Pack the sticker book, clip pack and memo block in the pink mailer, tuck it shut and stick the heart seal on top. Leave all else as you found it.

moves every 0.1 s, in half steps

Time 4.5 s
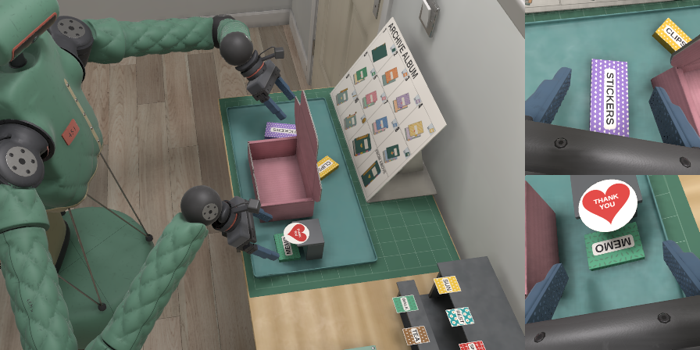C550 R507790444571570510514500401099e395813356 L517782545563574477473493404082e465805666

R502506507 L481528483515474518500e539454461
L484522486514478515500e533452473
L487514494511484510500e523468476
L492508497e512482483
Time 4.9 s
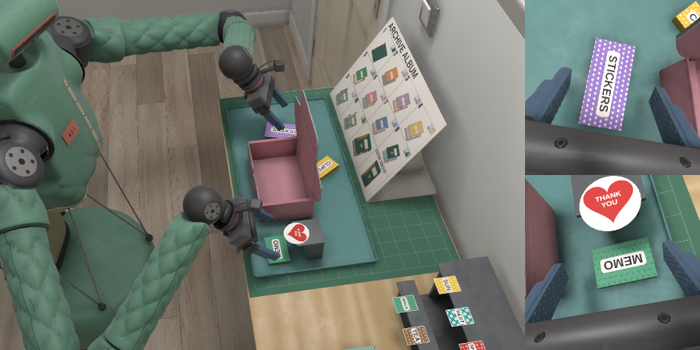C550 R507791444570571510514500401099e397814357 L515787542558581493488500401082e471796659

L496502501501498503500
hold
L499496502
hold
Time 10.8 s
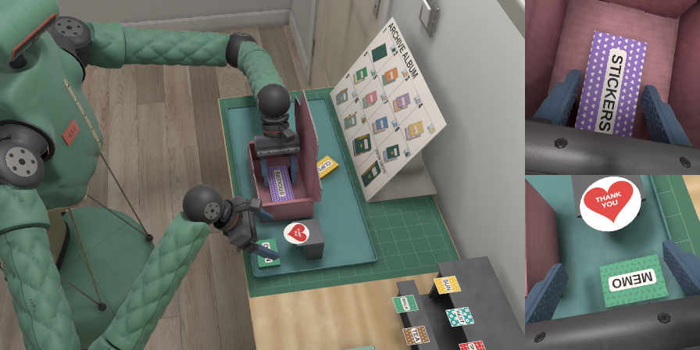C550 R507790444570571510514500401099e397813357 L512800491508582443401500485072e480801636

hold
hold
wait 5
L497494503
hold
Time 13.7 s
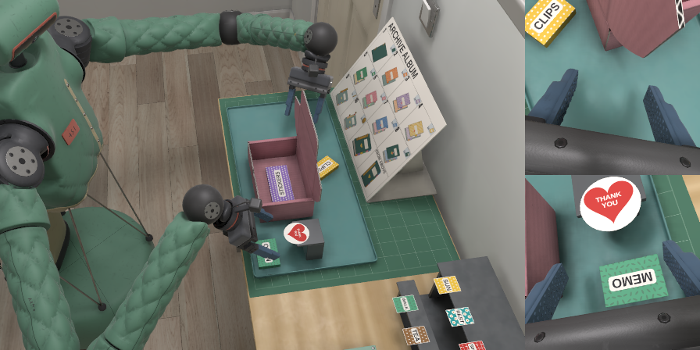C550 R507790444570571510514500401099e397813357 L528784535476582448409500541069e473795658

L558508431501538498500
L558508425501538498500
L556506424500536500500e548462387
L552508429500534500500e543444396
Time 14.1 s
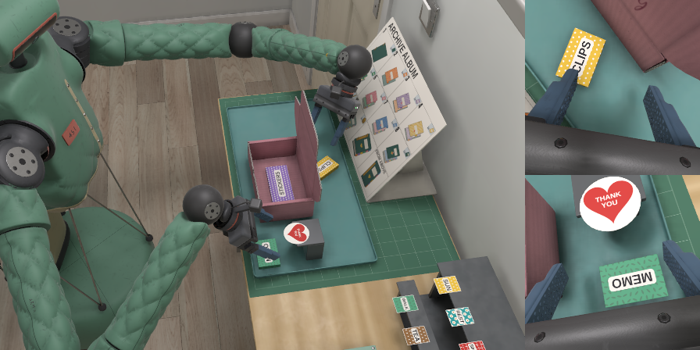C550 R507790444570571510514500401099e397813357 L541787519462581456424499565069e483790635

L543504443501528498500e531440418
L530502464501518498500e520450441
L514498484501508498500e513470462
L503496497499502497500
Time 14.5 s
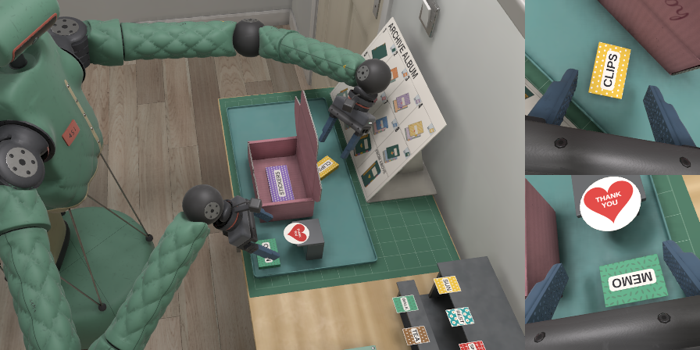C550 R507790444570571510514500401099e397813357 L546787512457582462432499574069e488779623

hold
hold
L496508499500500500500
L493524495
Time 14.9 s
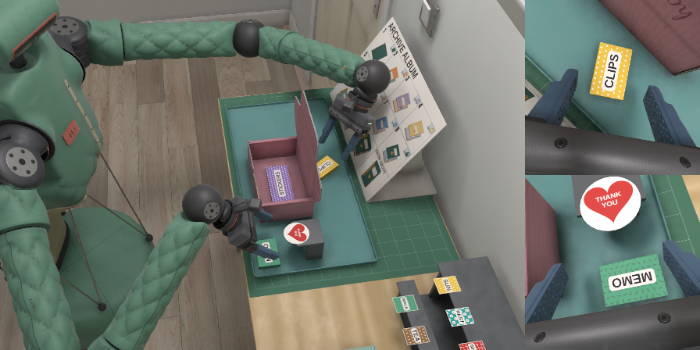C550 R507790444570571510514500401099e397813357 L546789512458582461433500574069e488779623

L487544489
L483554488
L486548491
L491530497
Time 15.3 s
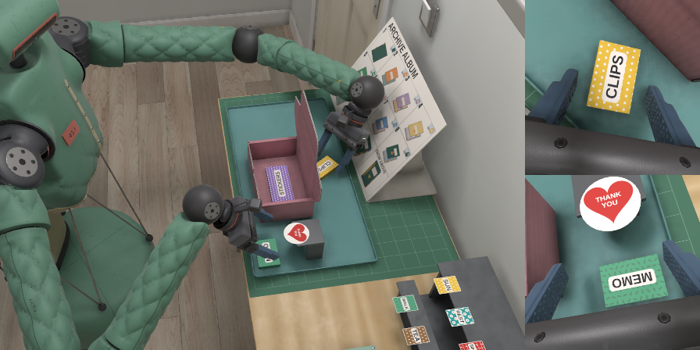C550 R507790444570571510514500401099e397813357 L544800509458582461433500574069e487785624

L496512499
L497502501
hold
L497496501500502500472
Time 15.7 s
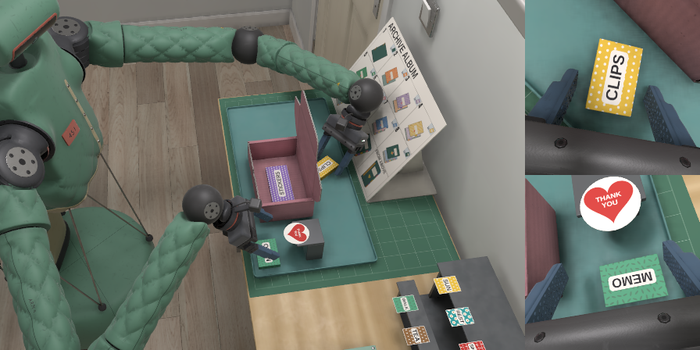C550 R507790444570571510514500401099e397813357 L543801509458582461433500574069e487787624

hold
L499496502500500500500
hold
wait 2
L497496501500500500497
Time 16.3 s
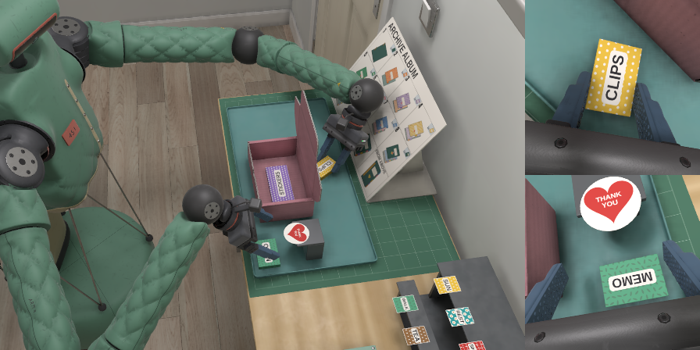C550 R507790444570571510514500401099e397813357 L543801509457582462433500574044e487786624

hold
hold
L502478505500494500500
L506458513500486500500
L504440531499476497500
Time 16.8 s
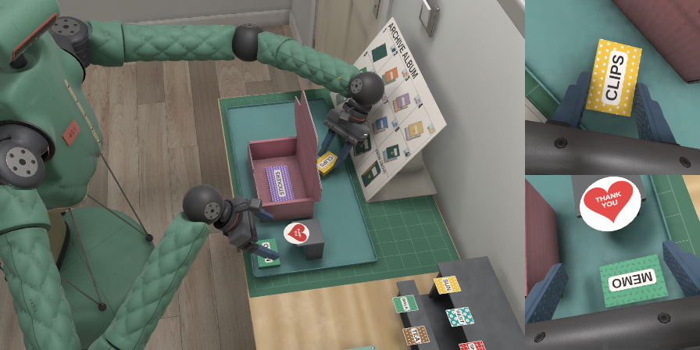C550 R507790444570571510514500401099e397813357 L545795511460582459428500569044e487785625

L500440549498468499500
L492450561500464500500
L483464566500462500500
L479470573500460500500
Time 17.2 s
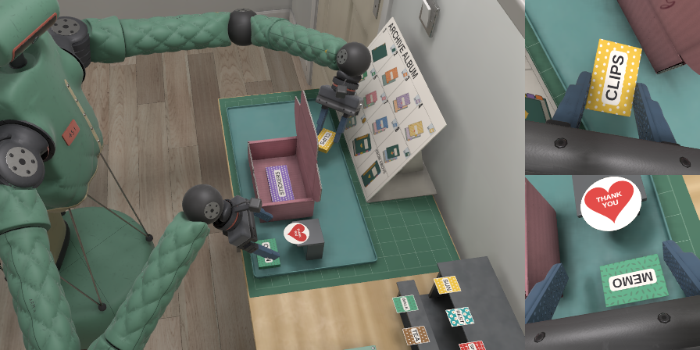C550 R507790444570571510514500401099e397813357 L543786524473582450412500547044e483782641

L479474573498462499500
L479474571498464499500
L478476571499462502500
L474476567499462502500
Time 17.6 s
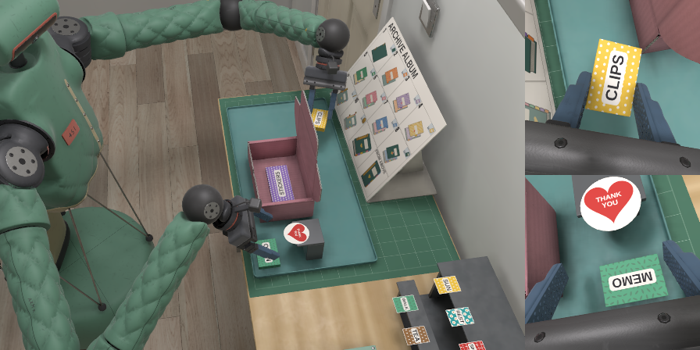C550 R507790444570571510514500401099e397813357 L538781538488582444402500521044e474782660

L471476564500462500500
L466476556500462500500e458488566
L460478548500462500500e457488563
L455482539500464500500e459488556
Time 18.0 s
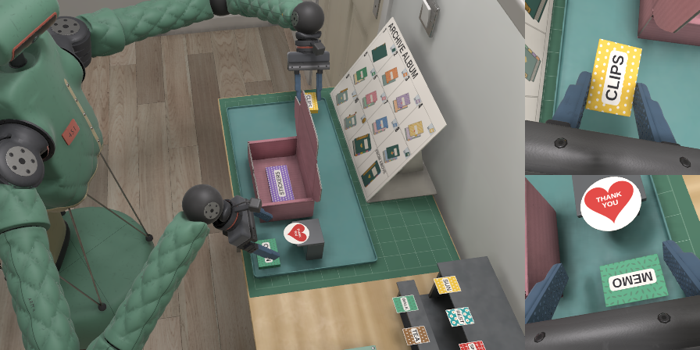C550 R507790444570571510514500401099e397813357 L531777550505582443400500492044e464779676

L449484531500464500500
L438484519498462499500
L430488505498462499500
L429490492500462500500
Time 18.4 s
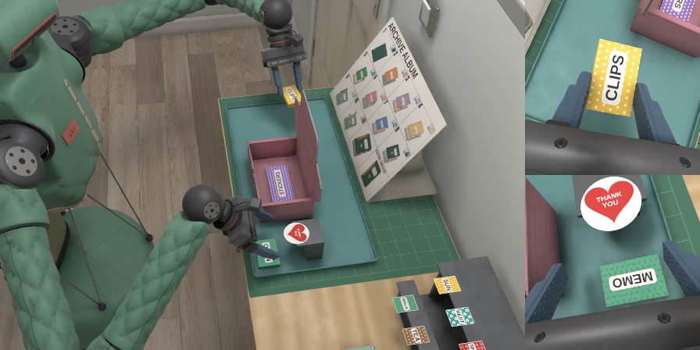C550 R507790444570571510514500401099e397814357 L517775552521582446407501464044e455776687

L435492480500462500500
L446496466499464502500
L456498457499464502500
L465498448500462500500
